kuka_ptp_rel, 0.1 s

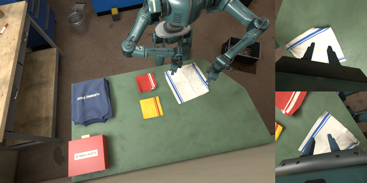R joints 83 39 -94 118 80 -85 20, 378 -121 925, 1 0 -100, -85 52 -1, 41. L joints 86 27 -96 89 87 -83 -58, 489 98 929, -1 1 -100, 86 -51 -1, 41. Torso joints 423. Base. Camera 875 -401 1843, -39 -1 -92, 17 98 -8

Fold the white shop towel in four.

R: PTP_REL {A1 -1.07, A2 -1.09, A3 -0.57, A4 0.67, A5 -1.51, A6 0.28, A7 5.95}
L: PTP_REL {A1 -1.11, A2 -1.24, A3 0.29, A4 -1.96, A5 -1.07, A6 0.57, A7 -4.56}
SET_torso({t1 4.8})
